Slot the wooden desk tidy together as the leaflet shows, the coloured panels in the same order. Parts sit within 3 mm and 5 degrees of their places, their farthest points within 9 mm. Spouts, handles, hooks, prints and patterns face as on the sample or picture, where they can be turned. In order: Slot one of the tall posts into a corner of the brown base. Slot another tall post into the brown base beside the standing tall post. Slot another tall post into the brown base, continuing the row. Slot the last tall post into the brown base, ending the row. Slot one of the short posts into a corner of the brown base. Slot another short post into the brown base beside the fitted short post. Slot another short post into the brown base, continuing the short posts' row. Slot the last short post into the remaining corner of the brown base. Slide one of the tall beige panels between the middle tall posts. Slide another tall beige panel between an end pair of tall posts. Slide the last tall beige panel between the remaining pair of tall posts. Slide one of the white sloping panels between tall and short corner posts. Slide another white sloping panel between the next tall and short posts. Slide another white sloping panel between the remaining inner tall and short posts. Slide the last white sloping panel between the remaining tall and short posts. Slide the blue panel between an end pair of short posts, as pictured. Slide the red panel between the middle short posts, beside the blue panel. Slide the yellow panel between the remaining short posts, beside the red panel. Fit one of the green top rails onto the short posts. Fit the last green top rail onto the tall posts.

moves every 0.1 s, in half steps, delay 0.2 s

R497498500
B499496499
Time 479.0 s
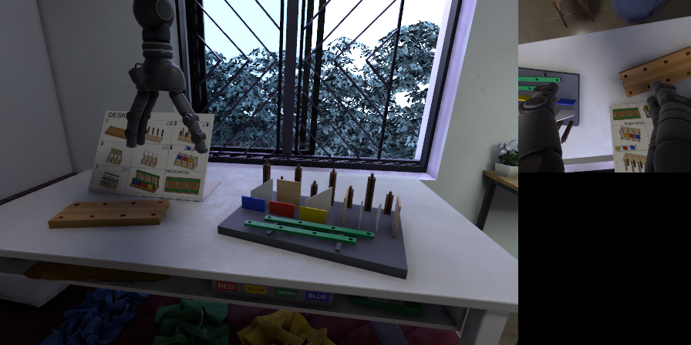C518 R445531403500600500406500533152t500408677i515590678m485590678e510406325

B498487498
R499496496 B496476497
B495469495
B495469495
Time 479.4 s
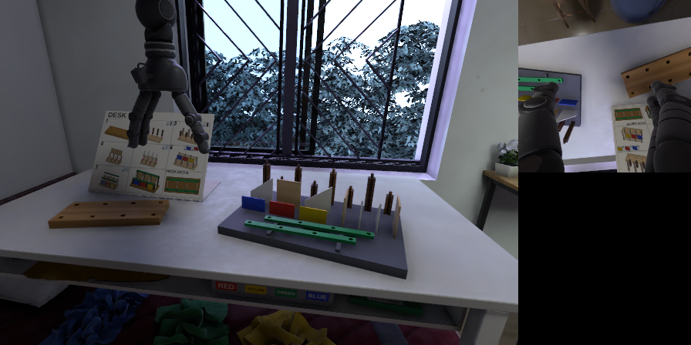C518 R452530399500600500406500534152t500408677i515590678m485590678e515406321

B496476496
B498488498
hold
hold
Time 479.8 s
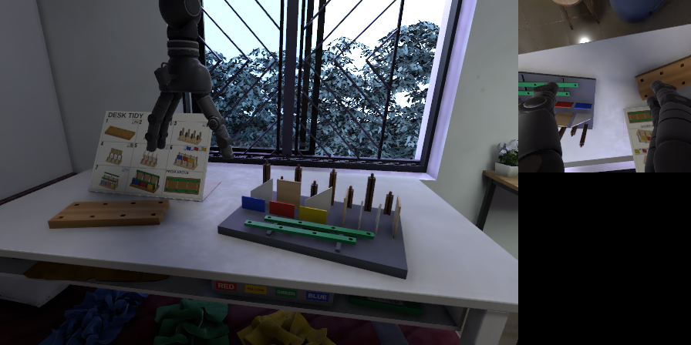C518 R462531393499600500406499535152t500408677i515590678m485590678e524406315

hold
hold
hold
hold
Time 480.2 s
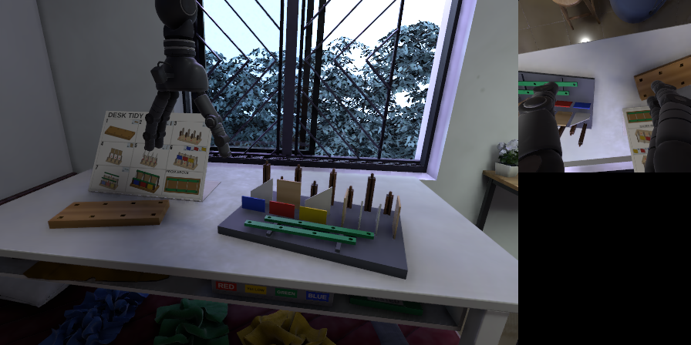C518 R460530394500600500406500535152t500408677i515590678m485590678e524406315

hold
hold
R502496506500496500500t500507500i500493500m500493500
R510498515500492500500t500512500i500488500m500488500
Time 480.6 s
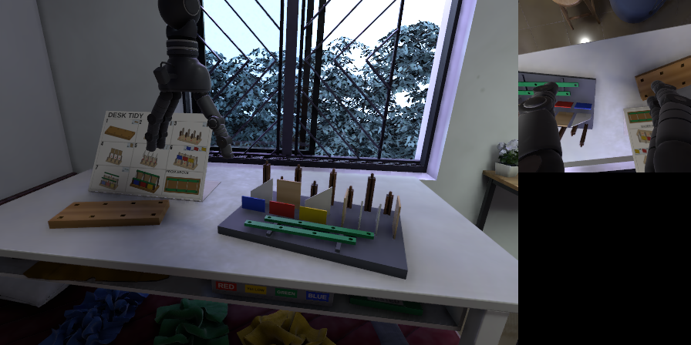C518 R460530394500600500406500535152t500408677i515590678m485590678e524406315

R519498528500486500500t500511500i500489500m500489500
R527496540500482500500t500509499i500490499m500490499
R531496547501478502500t500507499i500489499m500489499
R532496549501478502500t500506500i500489500m500489500e492502518
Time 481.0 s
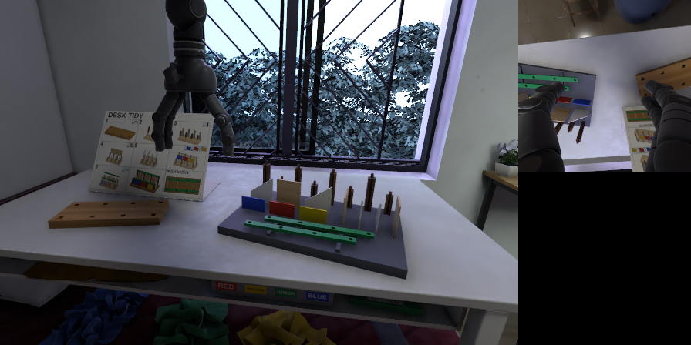C518 R465530399500600500403500526133t500421677i515577678m485577678e523406317

R531496547500478500500t500506500i500488500m500488500e489494520
R531494550500478500500t500507500i500487500m500487500
R531496550500478500500t500508500i500488500m500488500
R532496549500478500500t500508500i500488500m500488500
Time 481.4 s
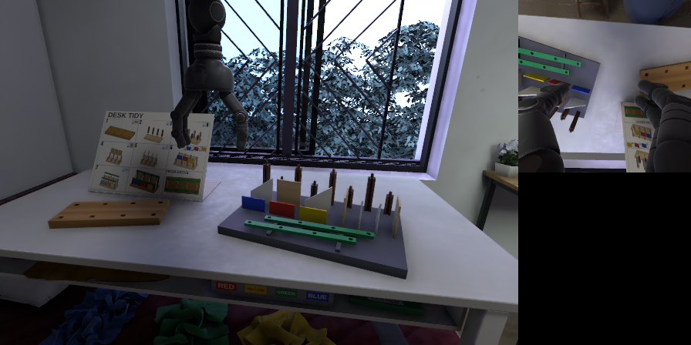C518 R472530411498600499400498508107t500430677i515560678m485560678e521405321

R534498548501476502500t500508500i500488500m500488500
R531496547501476502500t500509500i500488500m500488500e485500529
R532496549502478499500t500510500i500488500m500488500e481496533
R531494550502478499500t500510500i500488500m500488500e481496533
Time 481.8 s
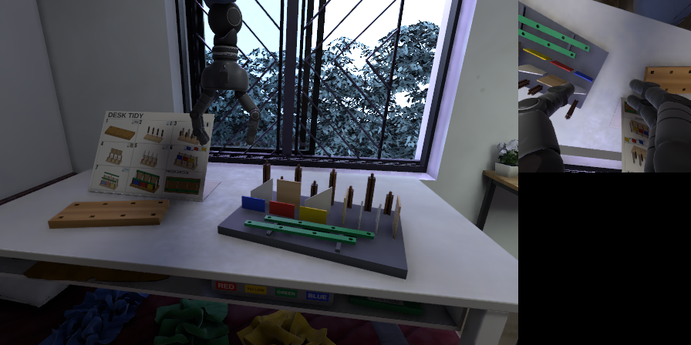C518 R479530421497600498400497492087t500439677i515548678m485548678e518406326

R532496549500478500500t500510500i500488500m500488500
R532494549500478500500t500511500i500488500m500488500e486518536
R532496549500478500500t500512500i500488500m500488500e491530535
R532498546500478500500t500512500i500494500m500494500e487526537
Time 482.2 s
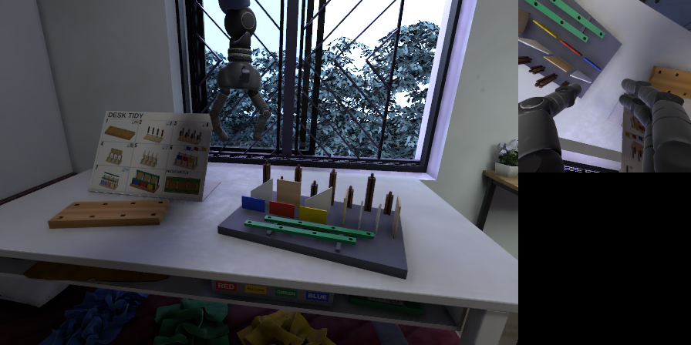C518 R487529433497600497403496474057t500453677i515532678m485532678e514405334

R532498549502476499500t500512500i500495500m500495500
R529500549502476499500t500512500i500496500m500496500
R529506549500478500500t500512500
R532510549500478500500t500506498i500494498m500494498
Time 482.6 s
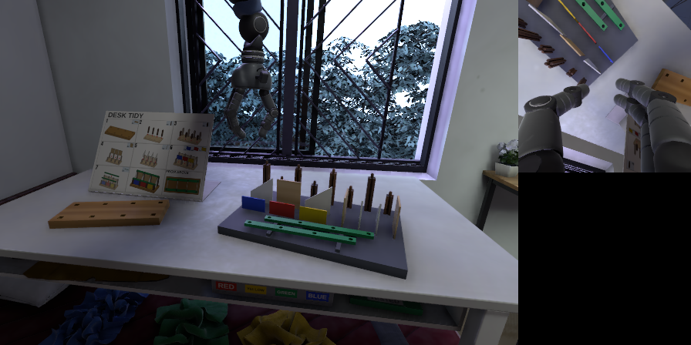C518 R494530444497600496409495458035t500468677i515526678m485526678e510408341

R531518547499478498500t500503500i500499500m500499500
R532526546500478497500t500506498i500496499m500496499
R525536541502480499500t500514496i500491497m500491497e478552548
R520546533502484499500t500501500i500499500m500499500
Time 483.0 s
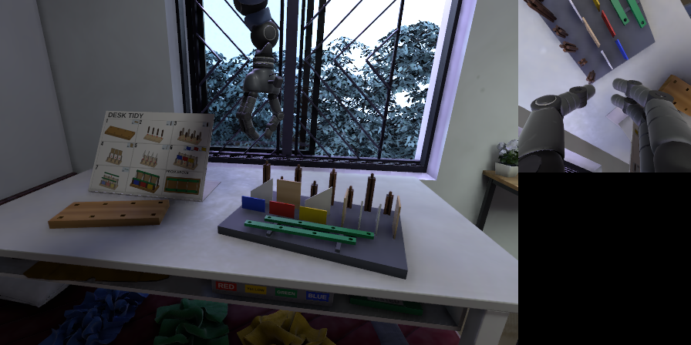C518 R502535454497600495417495444024t500475676i515522677m485522677e503412352

R514550519502490499500t500497502i500504501m500504501
R508546512502494499500
R501534504
R497520500
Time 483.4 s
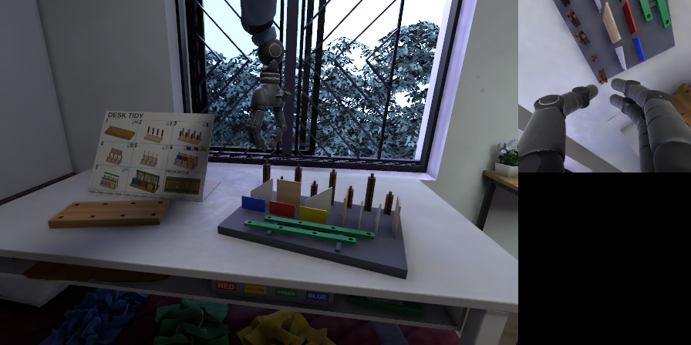C518 R505545458497600494421494439024t500475676i515522677m485522677e501421358

R499506498
hold
hold
R496498498
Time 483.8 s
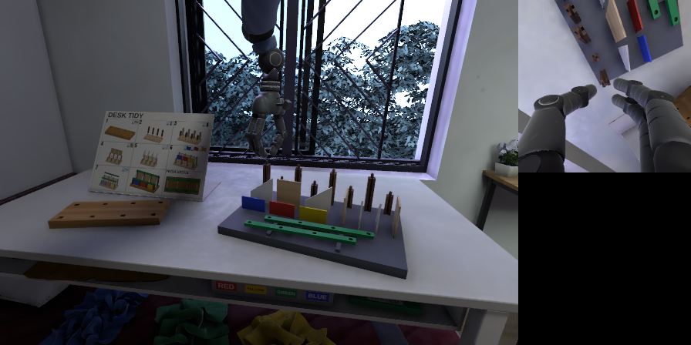C518 R505548459498600495421495438026t500475677i515524678m485524678e501423359

hold
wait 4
R495492497
hold
hold
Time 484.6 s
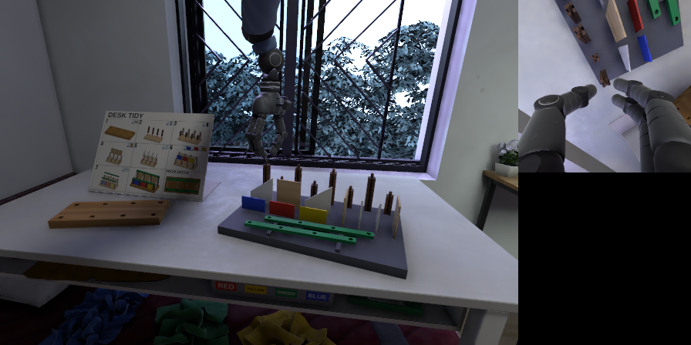C518 R505548459498600495421495438026t500475677i515524678m485524678e502423358

hold
hold
hold
R497496497
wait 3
R497500500500502500500
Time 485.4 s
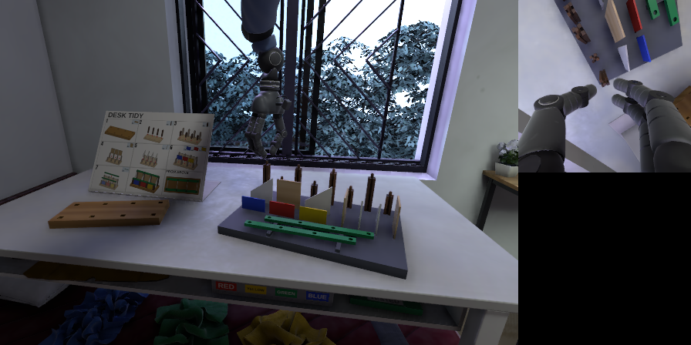C518 R504547458498600495421495438026t500475677i515524678m485524678e502422358

R497504500499504498500
R494512500499504498500
R494520500499504498500
R496534498500504500500e499544514
R499542498e507558508
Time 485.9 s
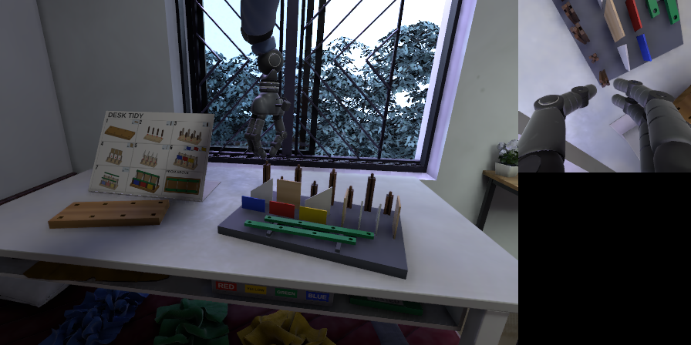C518 R504550459498600494420495441026t500475677i515524678m485524678e501425360

R500544497
R499536498
R496524498
R496512498
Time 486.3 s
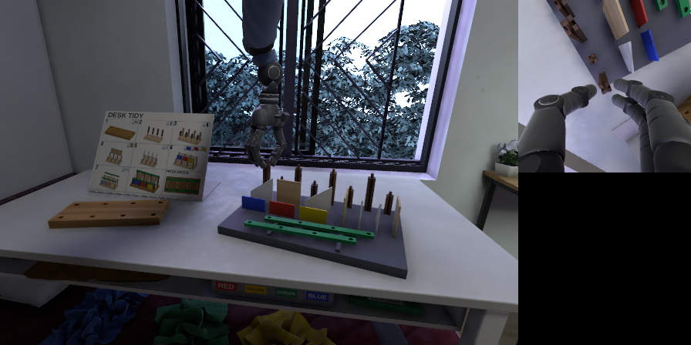C518 R504560459497600494419494441026t500475677i515524678m485524678e502433360

hold
hold
Rt500504500i500497500m500497500
Rt500505500i500496500m500496500
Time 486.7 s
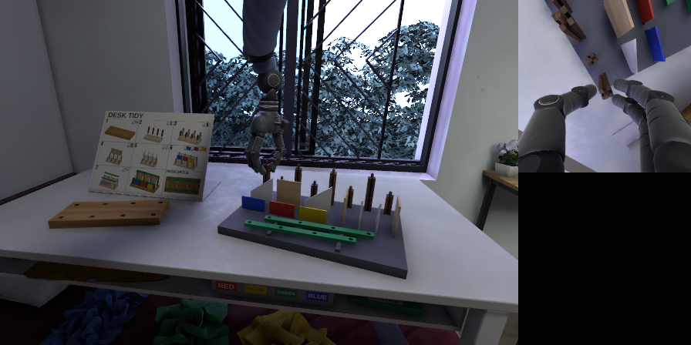C518 R504562459498600494419495441026t500475677i515524678m485524678e502434360

Rt500505500
Rt500505500i500496500m500496500
Rt500505500i500496500m500496500
Rt500505500i500496500m500496500
Rt500505500i500496500m500496500
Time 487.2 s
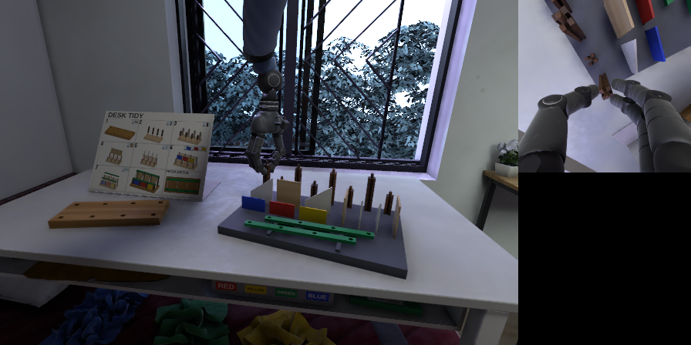C518 R504562459498600494419495441014t500482677i515519678m485519678e502434360

Rt500499500i500501500m500496500
Rt500499500m500496501
Rm500496501
Rm500495500
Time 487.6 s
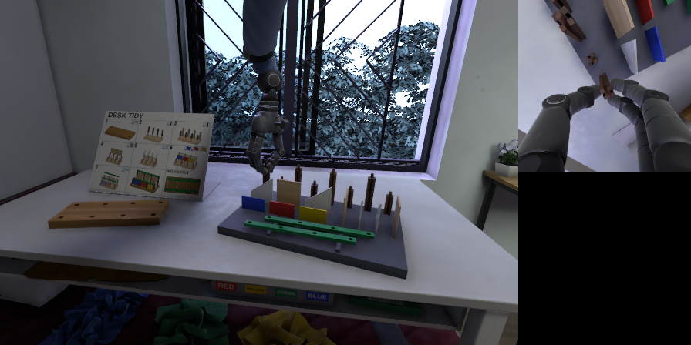C518 R504562459498600494419495441011t500483677i515519678m485514678e502434360

Rm500494500
Rt500503499i500499500m500498499
Rt500506498i500496499m500497499
Rt500508497i500495498m500497498
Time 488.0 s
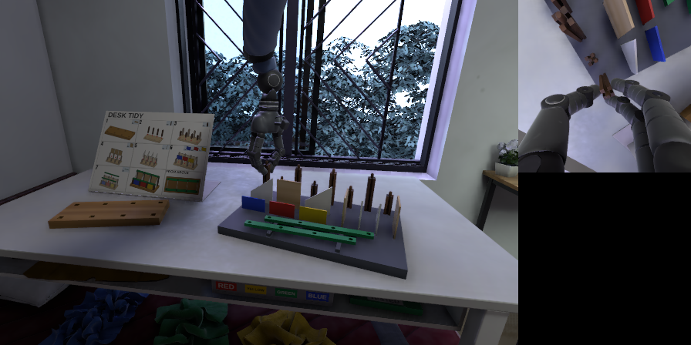C518 R504562459498600494419495441009t500483677i515519678m485509678e502434360

R497488497t500506498
R496476498i500494498
R490462495
R479454491500498500500
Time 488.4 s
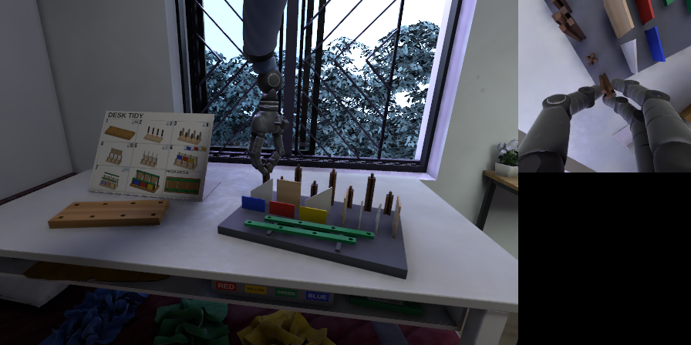C518 R504560459498600494419495441004t500486676i515519678m485506677e503433360

R452458481500494500500
R427468471500492500500
R408480464500490500500
R399486460498490501500e500482494
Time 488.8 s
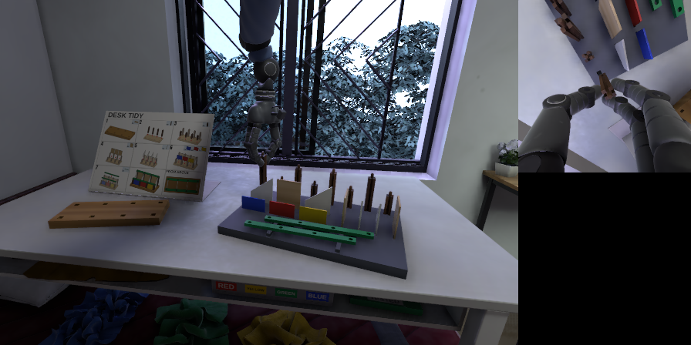C518 R495552455498600495421495439004t500486676i515519678m485506676e505427356

R392492459498488501500e497488500
R392494461498488501500
R392496464498488501500
R392496467498488501500
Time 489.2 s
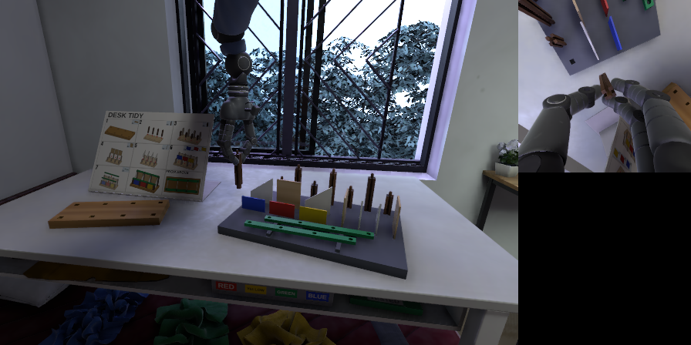C518 R476551448499600495426495433004t500486676i515519678m485506676e506424354

R390496471498488501500
R388498475498488501500e474498528
R387498479500488500500e466496535
R386496482500488500500e463498537
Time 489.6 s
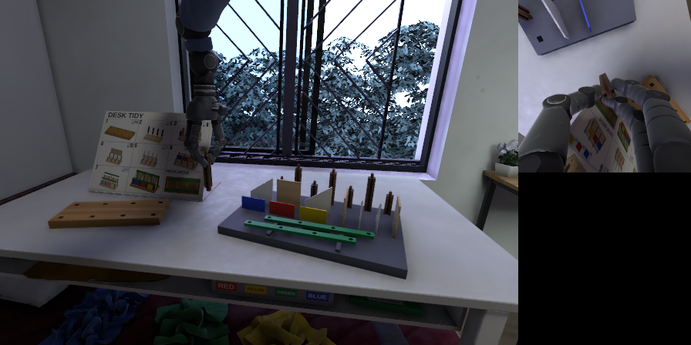C518 R454551441499600494432495427004t500486676i515519678m485506676e502423358

R386496485498486501500
R388498487498486501500
R387496489500488503500
R386496491500488503500e447502546
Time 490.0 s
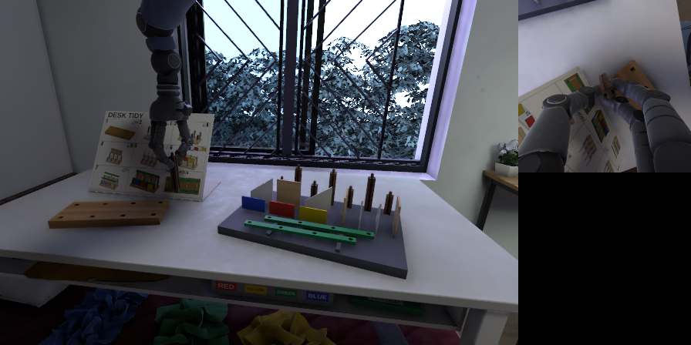C518 R428551437500600494440495420004t500486676i515519678m485506676e493422366

R387498489500486500500
R386496491500486500500
R386498491498488501500
R386498491498486501500
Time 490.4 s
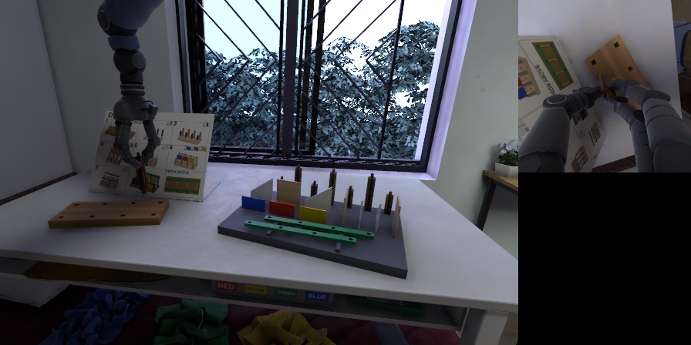C518 R408551435501600494447495415004t500486676i515519678m485506676e481422376

R386498491500486500500e426502546
R390498492501488502500e423502543
R398502493501488502500
R410506491500490500500
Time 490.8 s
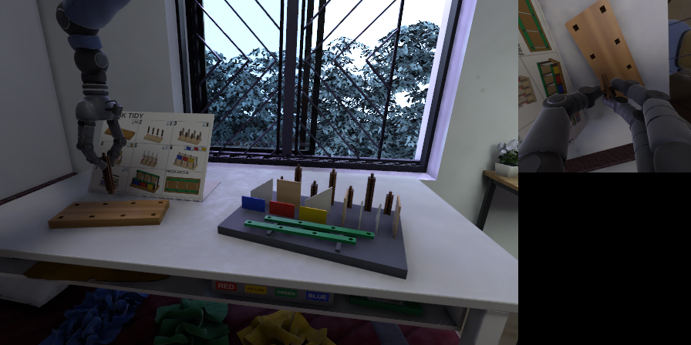C518 R381551434501600494456495410004t500486676i515519678m485506676e465422386

R425508493500492500500
R444510496501494502500
R466512498501496502500
R482512497
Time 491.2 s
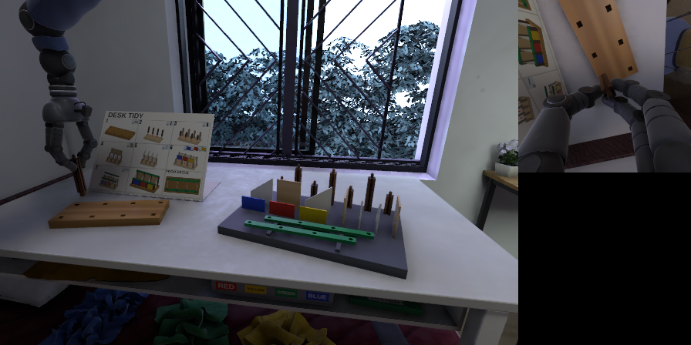C518 R365553432501600494462495408004t500486676i515519678m485506676e453425392

hold
hold
R499498498
hold
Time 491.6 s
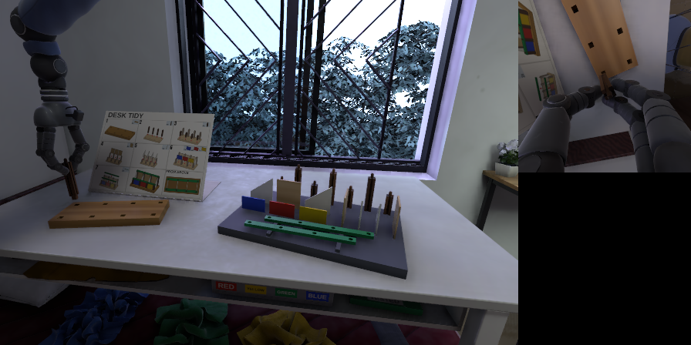C518 R363555432501600494463495407004t500486676i515519678m485506676e452426393

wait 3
R497500500
hold
Rt500503499i500493498
hold
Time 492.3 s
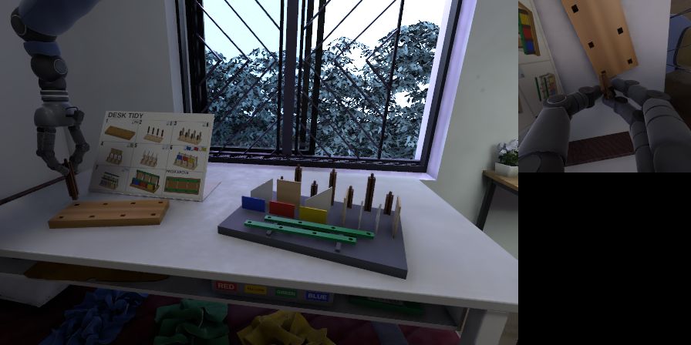C518 R363555432501600494463495407004t500486676i515519678m485506676e452427393

hold
hold
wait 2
R500502500497502500500
R502508499496504501500
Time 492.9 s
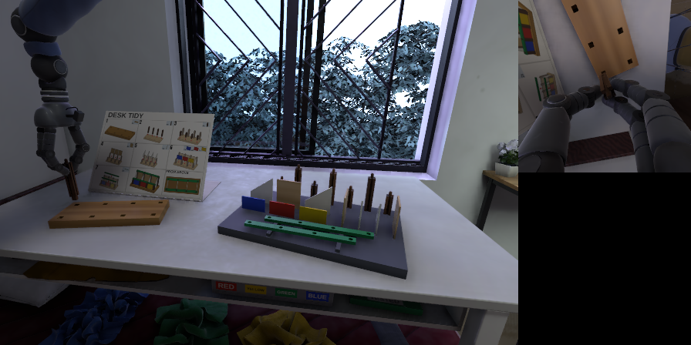C518 R363555432501600494463495407004t500486676i515519678m485506676e452426393

R504512499496506501500
R504512499496506501500
R502510499
R499510498500502500500
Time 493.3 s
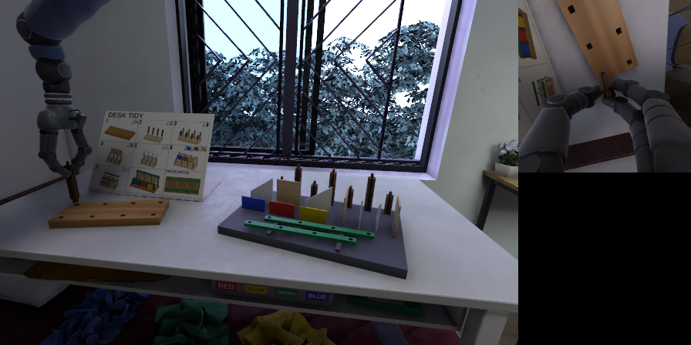C518 R364558432500600491460492409004t500486676i515519678m485506676e453429393

R496508498
R496506498
hold
hold
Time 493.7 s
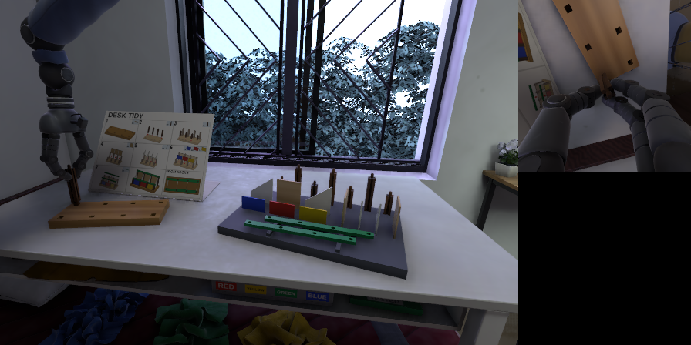C518 R364560432500600491459491409004t500486676i515519678m485506676e453431394

Rt500503499i500495498
Rt500501500i500498500
Rt500499500i500501500m500501500
Rt500498500i500502500m500503500
Rt500496500i500503500m500504500
Rt500495500i500504500m500505500
Rt500491500i500509500m500514501
Ri500505500m500513501
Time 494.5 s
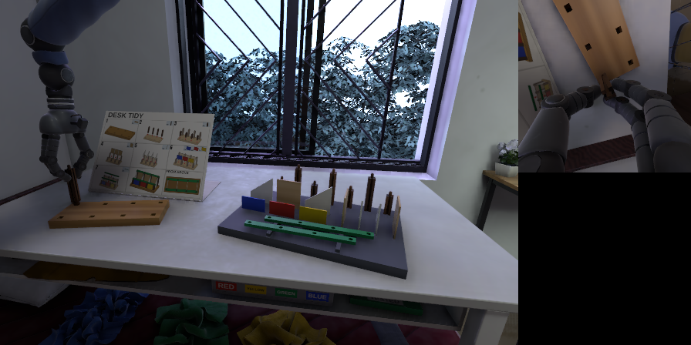C518 R364560432500600491459491409013t500481677i515523678m485511676e453431394

Ri500501500m500511501
Ri500497500
Rm500503501
R499496498
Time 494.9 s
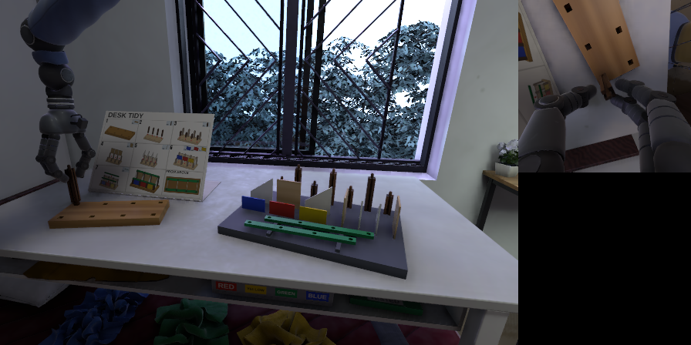C518 R364560432500600491459491409027t500475677i515526678m485523678e453431394

R499494498
R497486500
R496476498
R496460498e499474496
